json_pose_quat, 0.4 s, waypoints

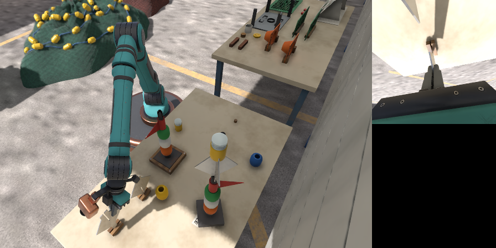R 163 -841 132, -19 -41 -89, 91 -41 0, 2. Camera 529 -1069 981, -15 64 -75, 98 19 -4
{"arm": {"position": [0.163, -0.841, 0.132], "rotation": [0.124, 0.816, 0.530, -0.194], "gripper": 0.002}}

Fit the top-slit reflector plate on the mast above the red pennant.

{"arm": {"position": [0.197, -0.748, 0.275], "rotation": [0.124, 0.818, 0.526, -0.196], "gripper": 0.000}}
